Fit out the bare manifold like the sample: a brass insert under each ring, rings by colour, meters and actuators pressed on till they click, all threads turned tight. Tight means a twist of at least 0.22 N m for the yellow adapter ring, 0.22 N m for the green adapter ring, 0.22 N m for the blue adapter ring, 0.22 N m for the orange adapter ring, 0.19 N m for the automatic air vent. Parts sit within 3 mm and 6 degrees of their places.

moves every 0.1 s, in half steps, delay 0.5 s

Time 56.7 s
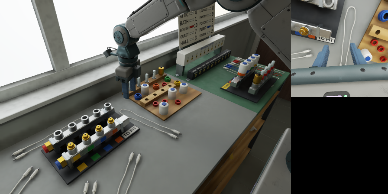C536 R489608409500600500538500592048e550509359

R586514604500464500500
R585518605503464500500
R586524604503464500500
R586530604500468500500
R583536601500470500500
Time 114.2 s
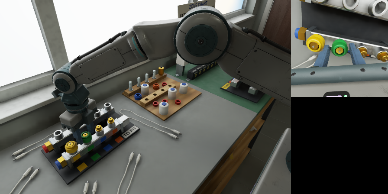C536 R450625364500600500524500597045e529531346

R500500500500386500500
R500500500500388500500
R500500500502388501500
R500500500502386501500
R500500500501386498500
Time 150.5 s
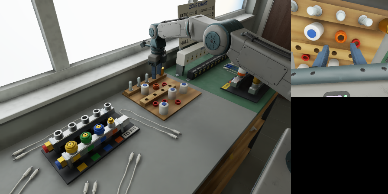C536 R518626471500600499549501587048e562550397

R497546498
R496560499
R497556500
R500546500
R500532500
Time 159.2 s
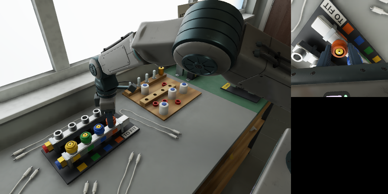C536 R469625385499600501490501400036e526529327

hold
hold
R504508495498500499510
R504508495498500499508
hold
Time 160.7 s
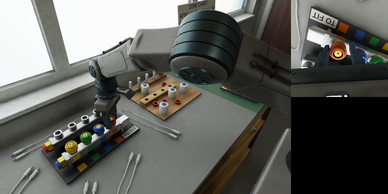C536 R470626384500600500494500400044e526530327

R502498501500388500500
R500500500500386500500
R500500500500386500500
R500500500500388500500
R500498500500388500500
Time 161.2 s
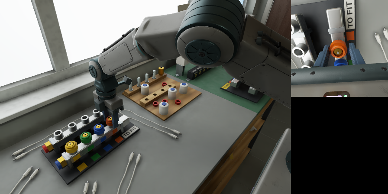C536 R469626384500600500577500437044e529526333

R500498500500386500500
R500498503502386501500
R502500501500388500500
R500500500500388500500
R500500500500388500500
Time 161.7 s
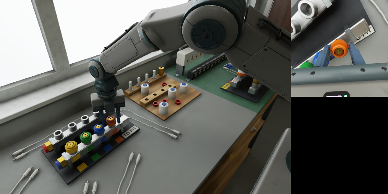C536 R470626384500600500590500545044e533522342

R500500500500388500500
R500500500500386500500
R500500500502386501500
R502498501502388501500e511500524
R502498501500388500500
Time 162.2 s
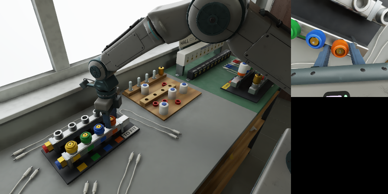C536 R470626384500600500506500600044e537520350

R500500500500388500500
R500500500500388500500
R500500500500386500500
R500500500500386500500
R502500501502388501500
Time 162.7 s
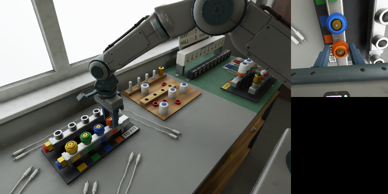C536 R470626384500600500423500564044e540520357

R502500501502388501500
R500500500501394498500
R499500502501434498500
R500500500500476500500
hold
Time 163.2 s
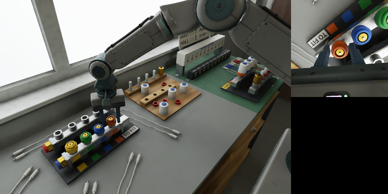C536 R470626384500600500411500455044e544523367

hold
R500500500500502500487
hold
hold
hold
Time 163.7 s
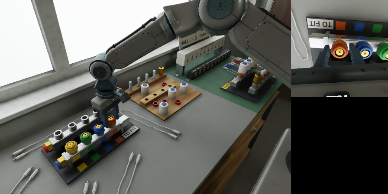C536 R470626384500600500444500417044e546525370

R500500500500508500493
R500500500500546500504
R500500500499588502500
R500500500499608502500
R500500500499612502500
R500500500499614502500
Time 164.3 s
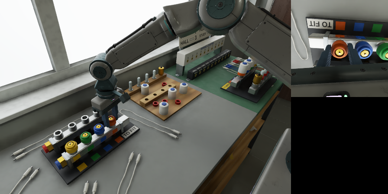C536 R470626384500600500443500418036e546525370

R501500498499614502500e484488465
R501500498499612502500
R503500500499612502500
R503500500499614502500
R503500500500614500500
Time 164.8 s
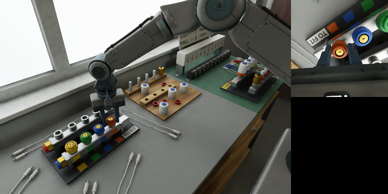C536 R469626384500600500401500488036e542522363

R504500498500614500500
R504500498500612500500
R504500498500612500500
R504500498498614499500
R504500495498614499500
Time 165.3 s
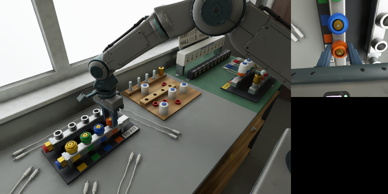C536 R469626384500600500440500580036e538521355

R504500495498612499500
R504500495497612500500
R504500495497614500500e484508465
R504500495497614500500
R504500495497612500500
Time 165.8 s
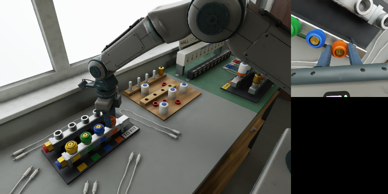C536 R469626385500600500540500592036e535521347

R502500494497612500500
R502502494497614500500
R502502494500614500500
R502502494500612500500
R502502494498612499500
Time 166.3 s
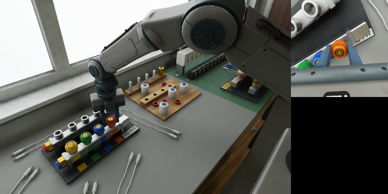C536 R469626385500600501598500522036e532523340

R502502494498614499500
R502502494498614499500
R502502494498612499500
R501502496498612499500e488524470
R501502496498606499500
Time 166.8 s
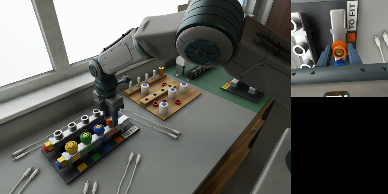C536 R469626385500600500560500420036e528527331

R501502496498568499500
hold
hold
hold
R501502496497500500510
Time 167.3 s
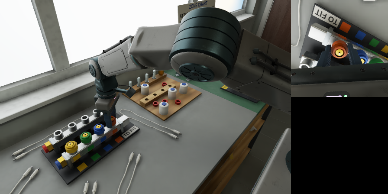C536 R469626385500600501461501408036e525532324

R501502496497500500508
hold
R503500500500498500500
R502500501500474500500
R500500500500430500500
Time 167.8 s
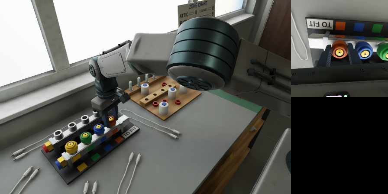C536 R469626384500600501443500418042e524533324

R502500501500398500500
R500498500500388500500
R500498500500386500500
R500500500502386501500
R500500500500388503500
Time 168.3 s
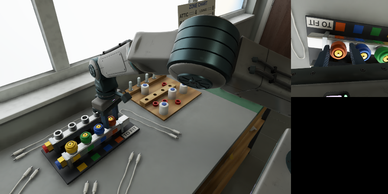C536 R469626384500600500464500407044e525531325

R500498500500388500500e510486523
R502498501500386500500
R500500500500386500500
R500500500500388500500
R500498500500388500500
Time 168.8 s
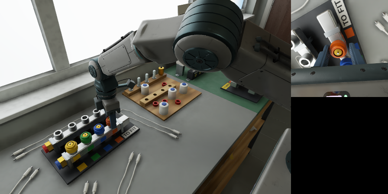C536 R469626384500600500562500422044e528526332

R500500500500386500500
R502498501500386500500
R502498501500388500500
R500500500500388500500e511496524
R500500500500388500500
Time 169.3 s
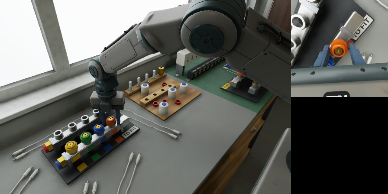C536 R470626384500600500600500504044e531523338

R499500502500388500500
R500498503502386501500
R500500500502386501500
R500498500500388500500
R500500500500388500500
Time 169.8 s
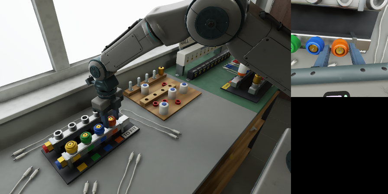C536 R470626384500600500546500589044e534521346

R502500501500388500500
R500500500500386500500
R500498500500386500500
R500500500502388501500
R502500501502388501500
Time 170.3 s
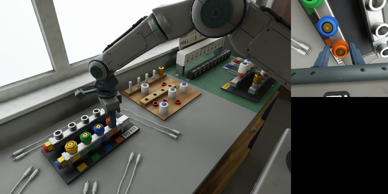C536 R469626384500600500446500584044e538520354

R502500501501388498500
R500500500501388498500
R500500500500386500500e510510523
R500500500500412500500
R502500501500458500500
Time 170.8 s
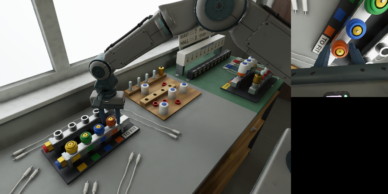C536 R470626384500600500401500485044e543522364

R500500500500488500500
hold
hold
R500500500500502500487
hold
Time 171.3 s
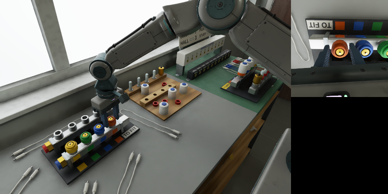C536 R470626384500600500443500418044e545524370

hold
hold
R500498500500524500493
R500498500500570500500
R500498500500602500504
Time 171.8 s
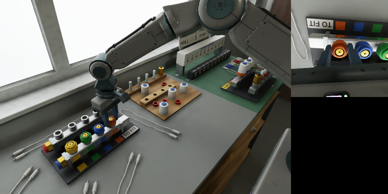C536 R470626384500600500443500418036e545524370

R500500500499612502500
R501500498499612502500
R501500498499612502500
R501500498500614500500
R501500498500614500500
R503500500500612500500
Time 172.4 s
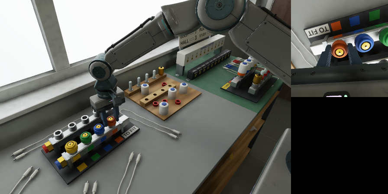C536 R469626384500600500414500449036e544523366

R503500500500612500500
R503500500500614500500
R504500498500614500500
R502500497500614500500
R502500497498612499500e484502462
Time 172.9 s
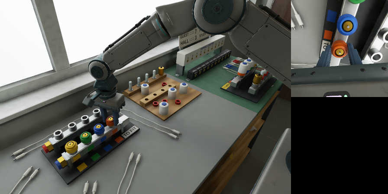C536 R469626384500600500418500558036e540521357

R502500497498612499500
R504500495498612499500
R504500495497614500500
R504500495497614500500
R504500495497612500500
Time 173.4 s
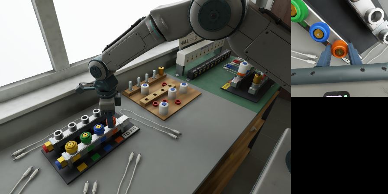C536 R469626384500600500509500600036e536521349

R504500495497612500500
R504500495497614500500
R502500494498614499500
R502500494498612499500
R502500494498612499500
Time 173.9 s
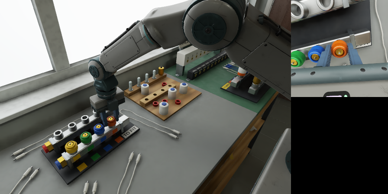C536 R469626385500600501591500542036e532522341

R502500494498614499500e486516466
R502502494498614499500
R502502494498612499500
R502502494498612499500
R502502494498602499500
